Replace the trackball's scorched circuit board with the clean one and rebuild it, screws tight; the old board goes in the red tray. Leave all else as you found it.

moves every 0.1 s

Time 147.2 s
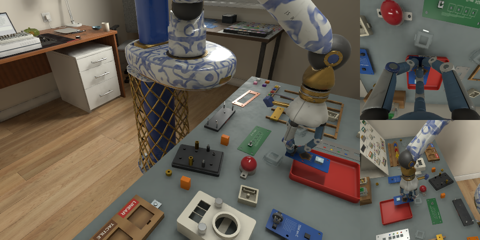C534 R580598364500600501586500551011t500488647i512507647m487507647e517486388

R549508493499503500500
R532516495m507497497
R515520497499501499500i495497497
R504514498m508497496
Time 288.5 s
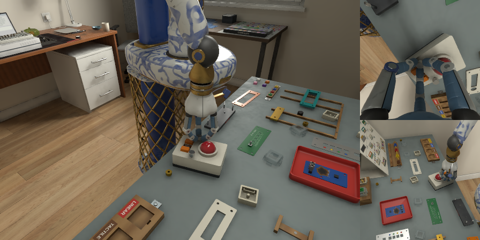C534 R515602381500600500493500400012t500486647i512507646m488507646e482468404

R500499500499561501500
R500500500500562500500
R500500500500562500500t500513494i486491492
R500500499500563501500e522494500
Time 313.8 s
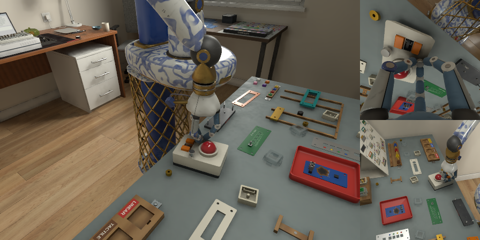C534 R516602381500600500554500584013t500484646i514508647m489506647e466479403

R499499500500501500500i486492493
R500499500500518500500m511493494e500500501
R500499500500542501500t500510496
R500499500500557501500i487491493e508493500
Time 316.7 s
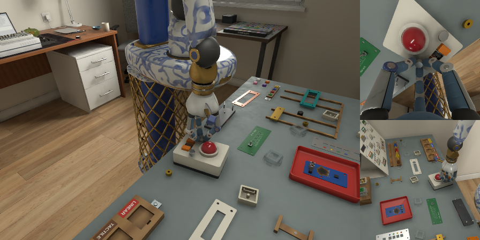C534 R516602382500600500407500536014t500482648i512508647m487506647e501463404

Rt500499500i502501500m499501500
Rt500499499m499501499
R500500500t500497499i503502500m498501499
Rt500497499m499502499
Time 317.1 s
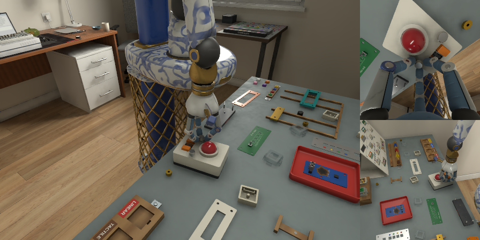C534 R516602381500600500407500536019t500480647i513509647m485507647e501463404

Rt500498500
Rt500501500i502501500m500501500
R500500500500499500500
R500498501500482500500i502501500
R500497501500458500500
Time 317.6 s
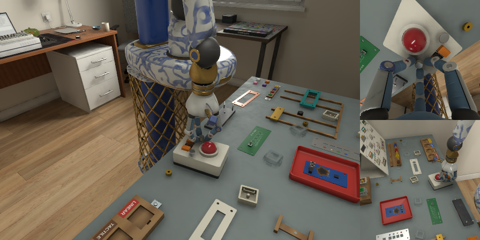C534 R516602381500600500404500526021t500480647i515510646m485509646e501463404

R500497500500443500500m499501500
R501498500500438499500
R501499500501438499500i500499500
R500500500501439499500e475508498
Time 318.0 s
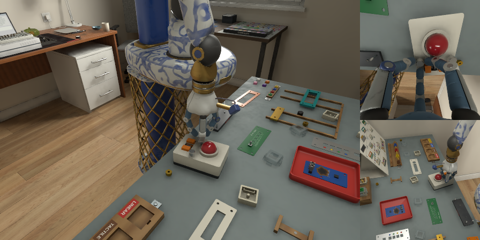C534 R516601382500600500418500443022t500480647i516510646m484509646e493464404

R500500499500439499500
R501501500500438499500e476510499
R501501500500438500500i502500501
R500500500501439500500
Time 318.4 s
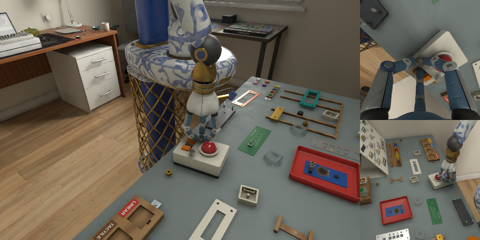C534 R516601381500600500493500400022t500480647i516509646m484509647e484467404

R501499500501439499500e479510499
R501500500501438499500t500501500
R500500500500438499500e482511500
R501500500500438499500
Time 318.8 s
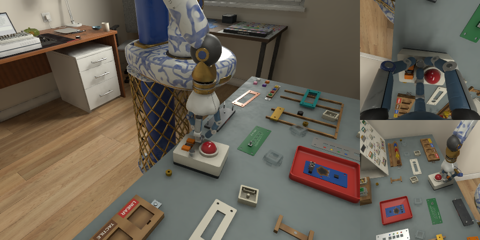C534 R516601381500600500573500432022t500481647i517510647m484509647e476471404

R500500500500438499500e484510501
R500500500500438500500
R501501500500439500500e488510499
R502501500501438500500m499503501
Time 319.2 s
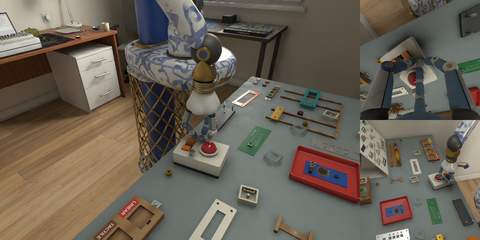C534 R516601381500600500599500515021t500481647i517510647m484509646e470475404

R501501500501438499500m499501501e488511499
R501502500500439499500
R500503500500456499500
R500502500500481500500
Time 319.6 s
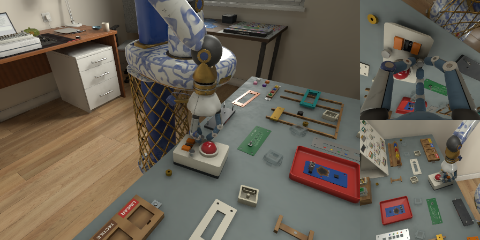C534 R517602381500600500561500579022t500481647i517510647m483510647e467479403

R500500501500496500500
hold
Rt500501500i499499500m502499500
Rt500505500i495497500m505497500
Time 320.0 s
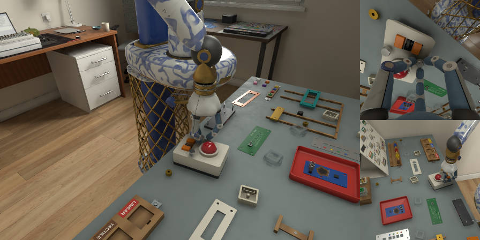C534 R517602382500600500554500584021t500482647i516509647m484510647e467479403

hold
Rt500500499i495497500m506497500
R500500500t500499499i499500499m506496499
Rt500503499i497498499m502498499
Rt500509497i491495495m507496495
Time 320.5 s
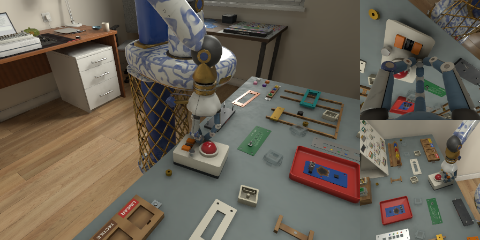C534 R517602382500600500554500584015t500483647i514508647m489507648e467479403

Rt500512496i486492493m511493493
R500500500500501500500i486492492m512493492
R500500500500518501500m512493493e500500500
R500500500500542501500
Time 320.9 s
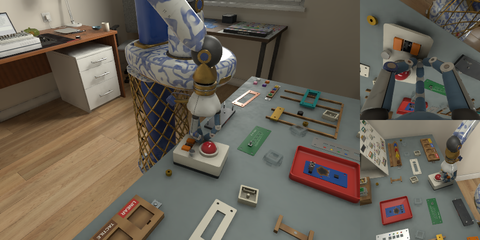C534 R517602381500600500569500573012t500485647i512508647m489507647e467479403

R500500500500557501500t500510495i487491492e507494499
R500500500499561500500t500512495i486490492m513492492
R500500501499562500500t500513493i484490490m515491490e510492500
R500500501500562500500t500514493i483489490m516490490
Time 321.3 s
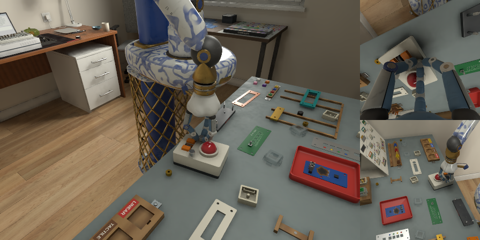C534 R517602381500600499600500493012t500484647i512506647m491508646e471476403

R500500501500562501500e511493499
R500500501501562501500i484491490m512486491
R500500501501562500500i483492490m510484491
R500500501500563500500e514492500
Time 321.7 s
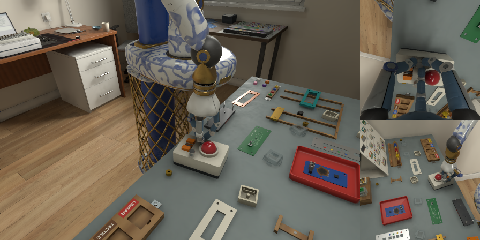C534 R516602381500600500557500418011t500484647i512506647m491509646e476472403

R500500501500563501500
R500500501500562500500m512484490
R500500501500562500500e518491500
R500500502500562500500
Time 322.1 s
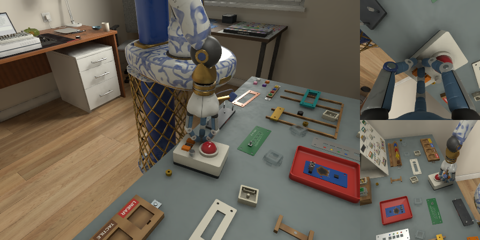C534 R516602381500600500471500404011t500485647i511507646m490509647e483468403

R500500502500562501500m512483489e520493499
R501501501500562501500
R501502501501563500500i483495490m511481489
R500502501501563500500
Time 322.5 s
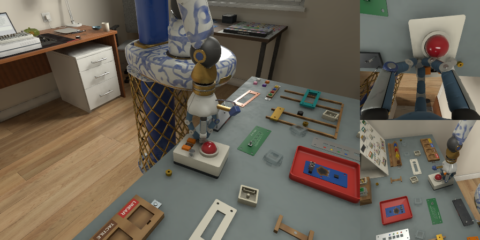C534 R516602381501600500407500463011t500485647i512505646m491509646e492465403

R500501501501562501500e521496500
R500501501500561501500i484494491m510481490e526496501
R500500500500545501500
R500500499500521501500i482497491m509480490
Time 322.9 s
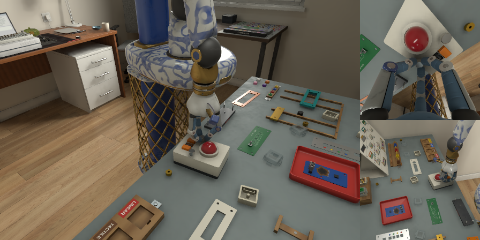C534 R516602382500600500405500531012t500484647i513504646m491508646e501463404

hold
hold
hold
hold
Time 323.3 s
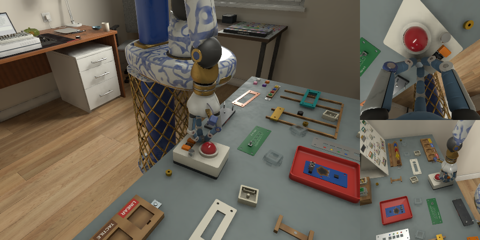C534 R516602382500600500406500535012t500484647i513504646m491507646e502463404

Rt501514494i484495492m511486492
Rt500506498i492499497m505494497
Rt500499500i500501500m500501500
Ri501501500m499500500
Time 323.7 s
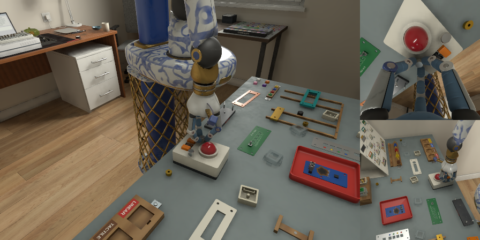C534 R516602381500600500406500535014t500482647i515504647m490509647e502463404

Rt500498500i501501500m498500500
Rt500498499i501501499m498500499
Rt500497499i503502499m497501499
Ri502502500m497501500
Rt500499500i502503500m496501500
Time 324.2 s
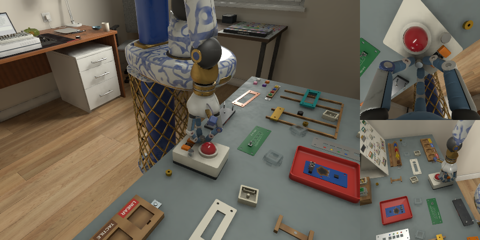C534 R516603381500600500406500535020t500479647i517506646m487509646e502463404

Rt500501500
Ri500503500m497500500
hold
hold
R500492500e502494506
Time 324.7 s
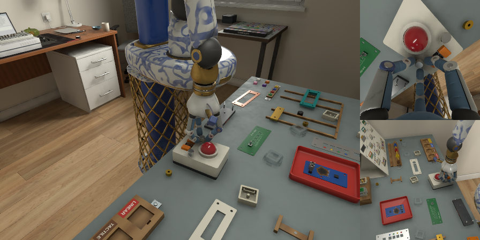C534 R516603381500600500406500535023t500480646i517509646m484510646e502463404

R500484500e501488512
R501482500e497487514
R500485500e494490512
R500491500e496494508
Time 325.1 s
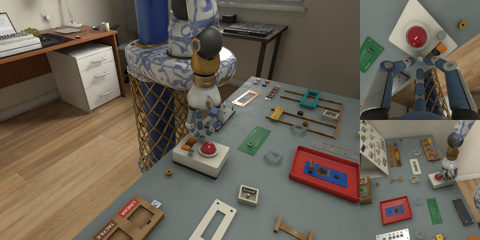C534 R516597381500600500406500535023t500480646i517509646m483510646e501458409

R500496500e498498503
Re499500500
hold
R500498500t500497500i503502500m497502500
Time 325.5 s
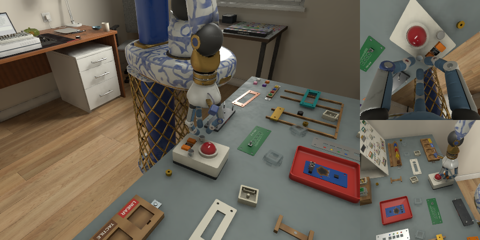C534 R516595381500600500406500535023t500480646i517509646m483510646e501458410

R500488500500499500500t500491500i508505500m492505500
R500476500500496499500t500486500i512508500m487507500
R500465500500483499500t500483500i515509500m485509500
R500458500500469500500t500483500i516510500m484509500
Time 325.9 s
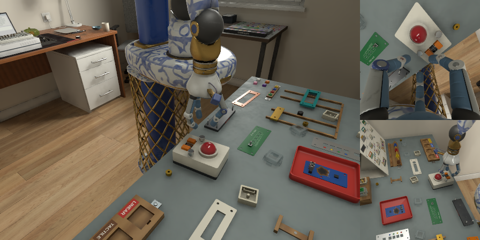C534 R516586381500600500403500526049t500466647i528516646m472516646e497453417

R500459500501457500500t500486500i514508500m486508500
R500464500501454499500t500491500
R500471499501458499500e488492522
R500479499500468500500e491495515
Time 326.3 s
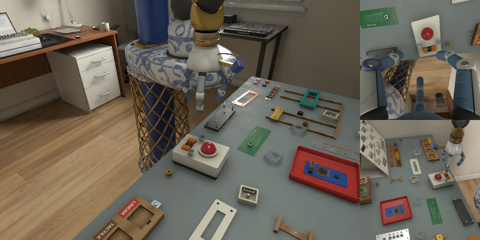C534 R516570382500600500406500465078t500453647i541524646m459524646e493447430

R500489499500483500500e496498507
R500496500501494499500
hold
R500500500500500500500
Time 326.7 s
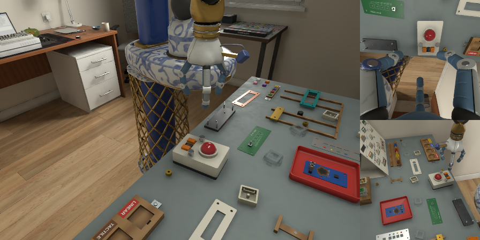C534 R516568382500600500413500451079t500452647i541524646m459524646e491446432

hold
hold
hold
hold
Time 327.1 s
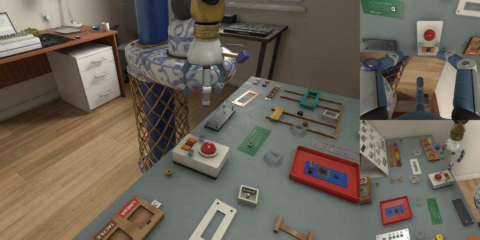C534 R516568381500600500413500451079t500452647i541524646m459524646e491446432

hold
hold
hold
hold
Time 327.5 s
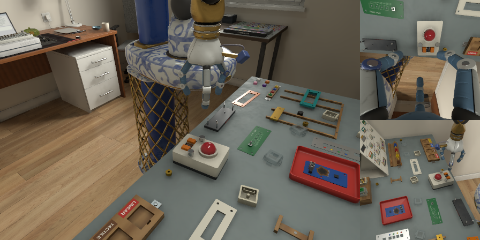C534 R516568381500600500413500451079t500452647i541524646m459524646e491446432

hold
hold
hold
hold
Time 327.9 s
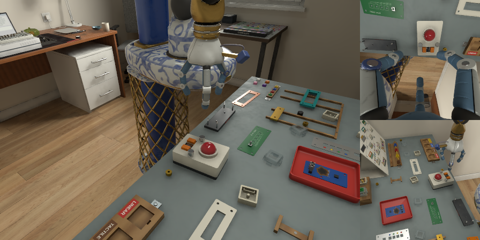C534 R516568381500600500413500451079t500452647i541524646m459524646e491446432

done
